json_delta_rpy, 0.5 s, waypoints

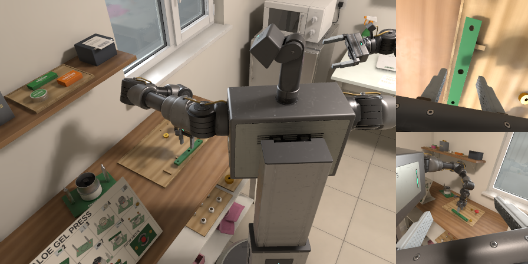R 374 -235 556, -4 99 -15, 92 10 38, 110. L 390 370 85, -6 4 -100, 55 84 0, 53. Base. Camera -723 218 1156, 74 6 -66, 2 -100 -7

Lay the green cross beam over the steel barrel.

{"right": {"position": {"x": -0.3, "y": 0.5, "z": 0.3}}, "left": {"position": {"x": -3.1, "y": 3.1, "z": -55.3}, "rotation": {"roll": 0.0, "pitch": -0.1, "yaw": 0.0}}, "base": {"forward": 0.1, "left": 0.0, "turn_left": 0.0}}
